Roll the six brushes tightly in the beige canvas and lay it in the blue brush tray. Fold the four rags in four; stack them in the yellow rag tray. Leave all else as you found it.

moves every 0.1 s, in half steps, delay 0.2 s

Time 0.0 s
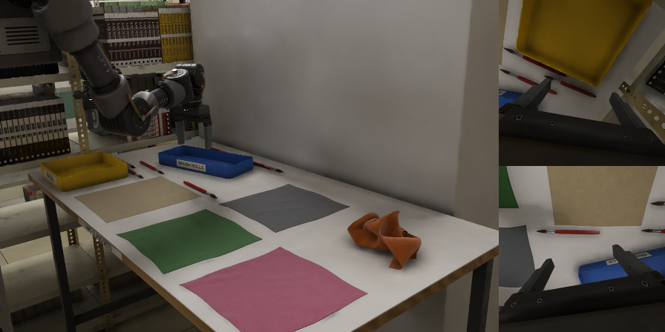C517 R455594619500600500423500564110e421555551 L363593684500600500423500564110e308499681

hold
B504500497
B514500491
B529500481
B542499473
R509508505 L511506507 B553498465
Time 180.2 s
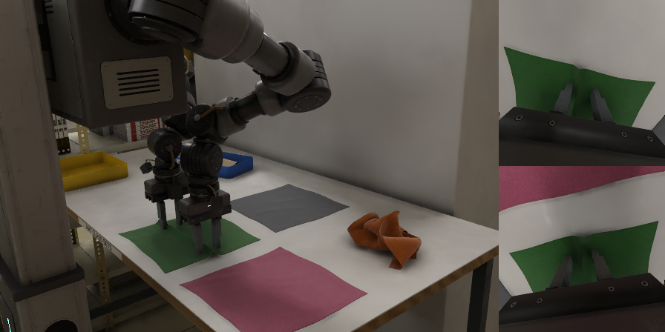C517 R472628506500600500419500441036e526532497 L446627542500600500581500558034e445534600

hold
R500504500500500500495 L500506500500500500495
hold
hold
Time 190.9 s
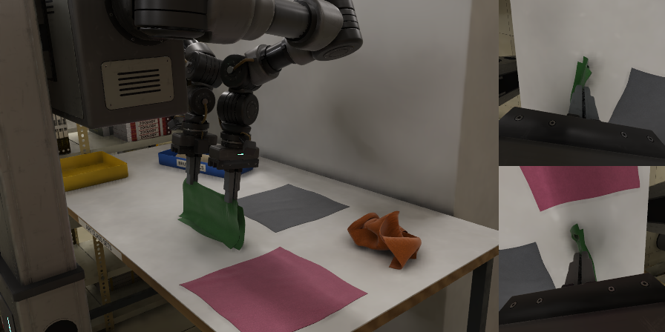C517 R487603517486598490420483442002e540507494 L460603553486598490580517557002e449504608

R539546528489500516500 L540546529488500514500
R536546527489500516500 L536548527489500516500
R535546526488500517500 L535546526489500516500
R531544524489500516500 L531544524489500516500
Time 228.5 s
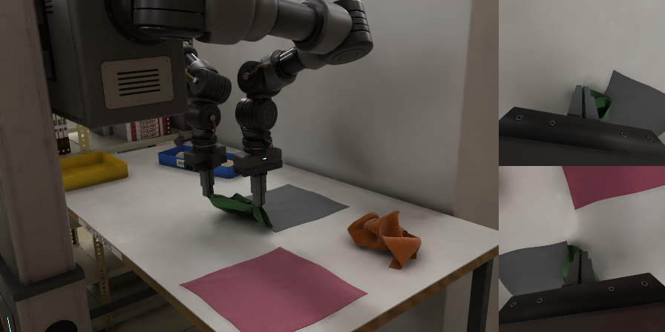C517 R502605523499600501419500442002e544508489 L469612561501600500572500570002e445516608

R503440500 L498432514500506500500
R503442498 L500434513501504502500
R506442498 L501434512501504502500
R506442498 L503432510501504502500e501436504
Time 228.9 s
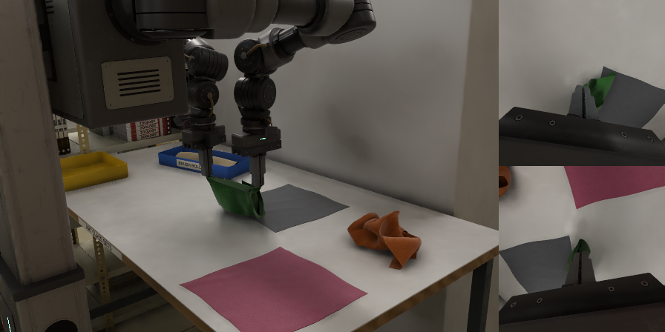C517 R502594523500600501419500442002e545499490 L469599563501600499575500566002e443505612

R507442499e500436500 L504432512501506502500e504422499
R506442498e492424503 L504432512e502412499
R506440498e493428501 L501434512501504502500e496424495
R503442498497498500500 L500434510501504502500e492436496
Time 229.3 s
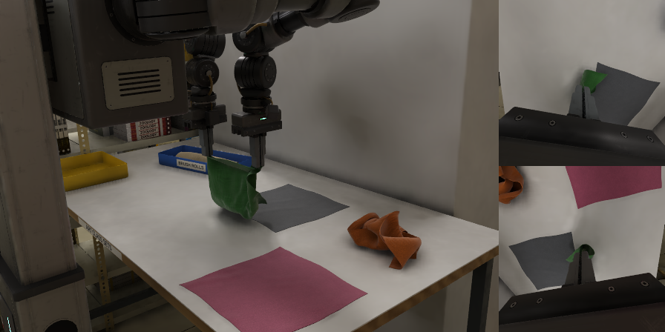C517 R503582524499600501419500442002e546489489 L470585565501600499577499563002e443493613

R506440498 L501432512502506503500
R506442498 L503432513
R508442497 L503434513501504502500
R508454497 L503446510501504502500
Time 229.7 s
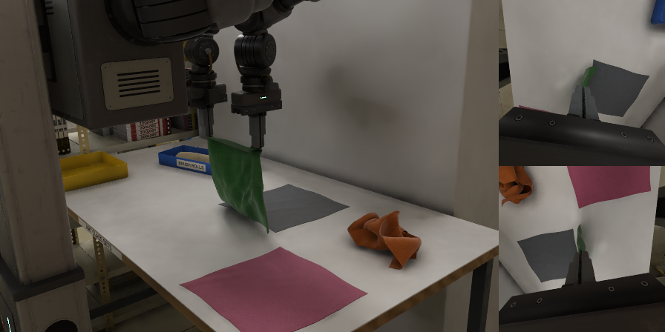C517 R503570524499600501419500441002e546477488 L471572566501600499579499561002e441479613

R505468496 L499462508
R505484496 L498480507
hold
hold
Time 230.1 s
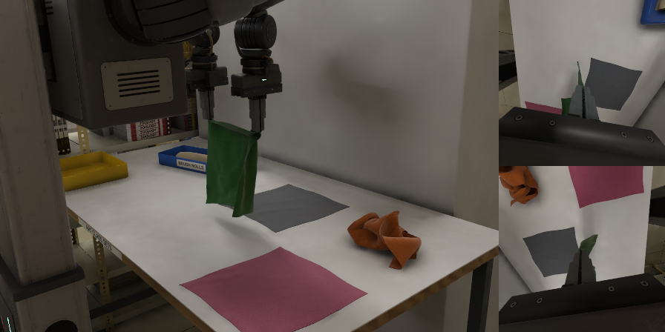C517 R503562525499600501419500441002e546470486 L471562567501600499580500559002e438470613

hold
hold
hold
hold
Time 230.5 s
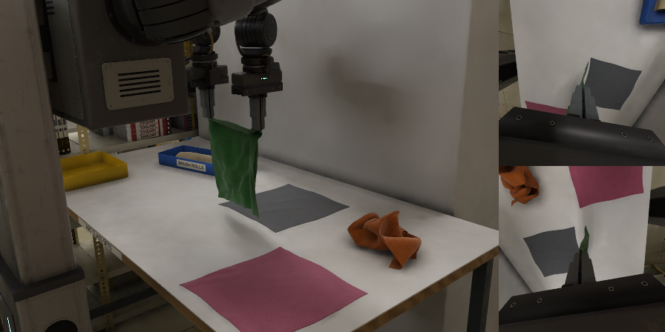C517 R503561525499600501419500441002e545469486 L472561567501600499580500559002e437469613

hold
hold
hold
hold
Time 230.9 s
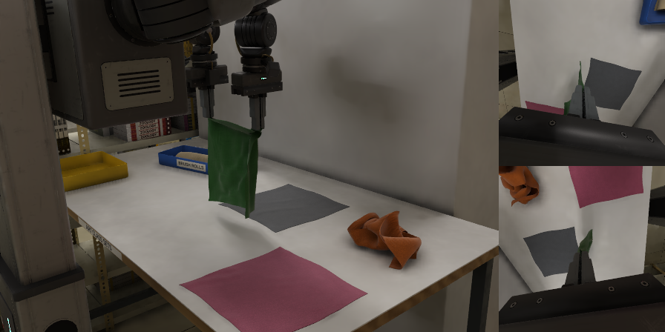C517 R503561525499600501419500441002e545469486 L472561567501600499580500559002e437469613

hold
hold
hold
hold
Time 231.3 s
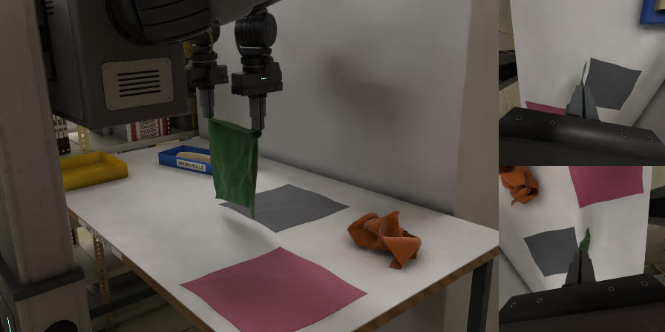C517 R503561525499600501419500441002e545469486 L472561567501600499580500559002e437469613

hold
hold
hold
hold
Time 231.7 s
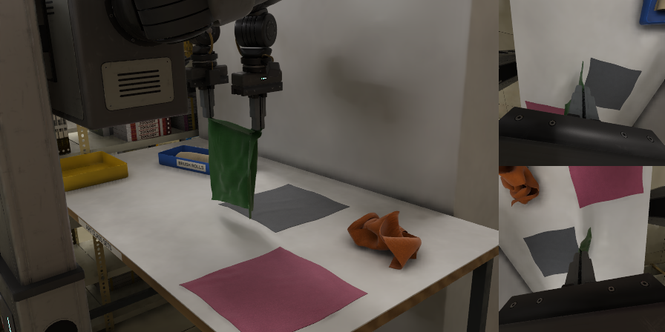C517 R503561525499600501419500441002e545469486 L472561567501600499580500559002e437469613

hold
hold
hold
hold
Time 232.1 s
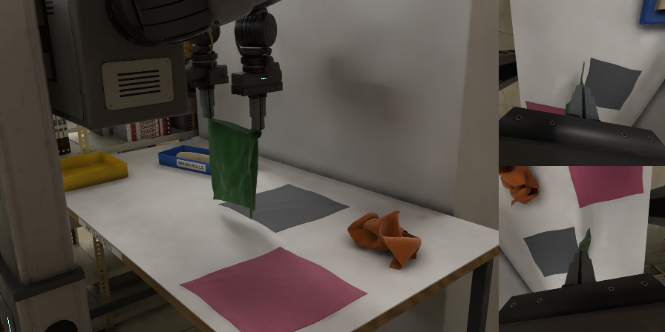C517 R503561525499600501419500441002e545469486 L472561567501600499580500559002e437469613

hold
hold
hold
hold
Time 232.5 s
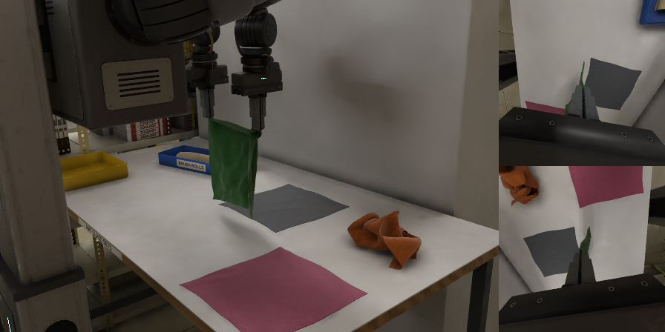C517 R503561525499600501419500441002e545469486 L472561567501600499580500559002e437469613

hold
hold
hold
hold
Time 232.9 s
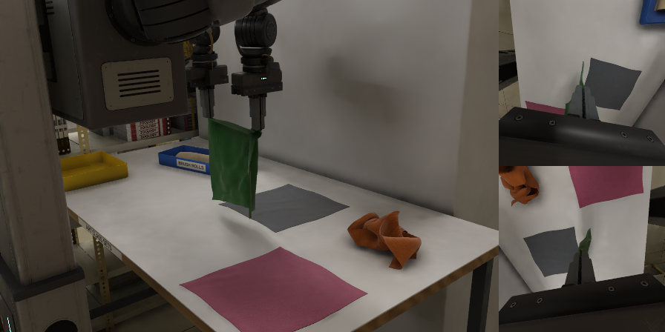C517 R503561525499600501419500441002e545469486 L472561567501600499580500559002e437469613

hold
hold
hold
hold
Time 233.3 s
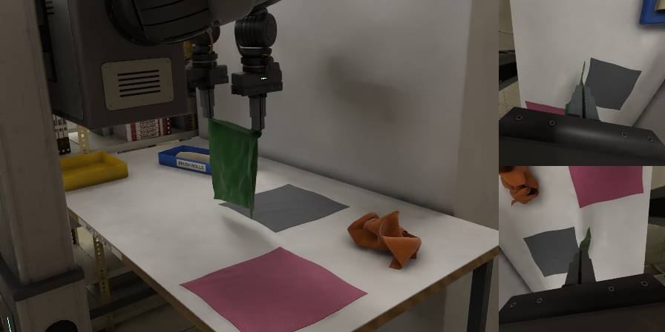C517 R503561525499600501419500441002e545469486 L472561567501600499580500559002e437469613

hold
hold
R504504495 L495504504
R499520496496498501500 L496520498499500506500
R491538495492498503500 L494538492497500510500
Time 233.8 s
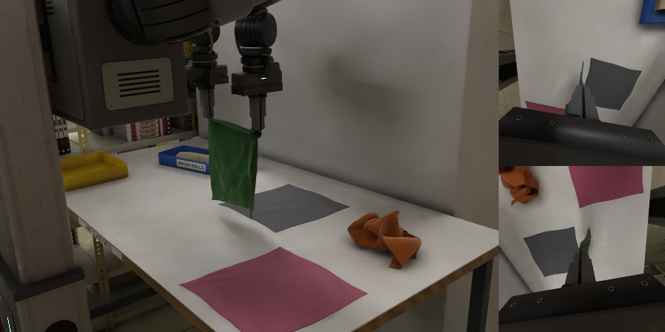C517 R503561525499600501419500441002e545469486 L472561567501600499580500559002e437469613

R482548486489500509500 L485548487494500512500
R474544480489500511500 L472544481494500512500
R465542471490500513500 L463540475493500513500
R459540466490500510500e499536508 L457540470493500513500e513532500
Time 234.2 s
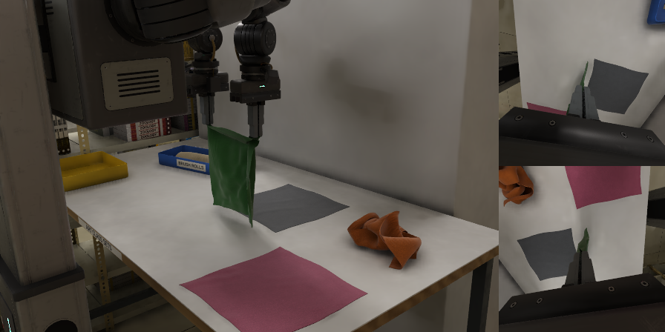C517 R501568524495600497420494441002e546476488 L470568565496600496580506559002e440476613

R457542465489500511500e497538510 L454542467490500513500e508538501
R457546465490498513500 L454546467490500513500e507542502
R459550466491498512500 L457550470491500512500
R459556466492500509500 L458554472493500511500
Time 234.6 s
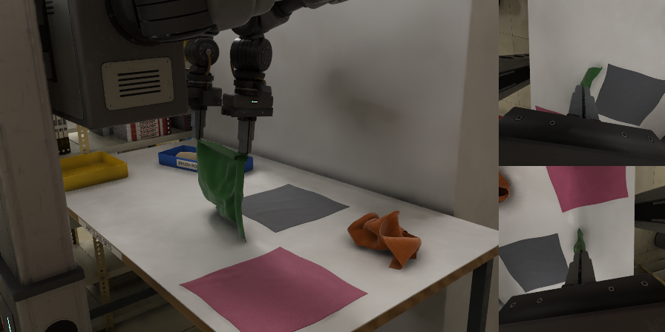C517 R494574519488599492420486441002e545481489 L463575560489599491580514559002e441481613

R461558467492500509500 L458558472495500509500
R461560467493500508500 L458560472495500509500
R465560471495500506500 L461560472496500508500
R466562473494500505500 L466562476498500507500
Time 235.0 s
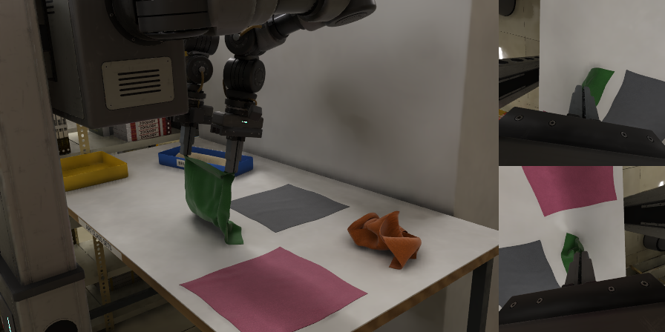C517 R486584513481597487422477442002e545492491 L455585555482597486578523558002e443491613

R476558478 L474558482498500504500
R485552484495498504500 L483552491498500504500
R499542496496500505500 L496540498498500504500
R512534506496500505500 L509532508498500507500
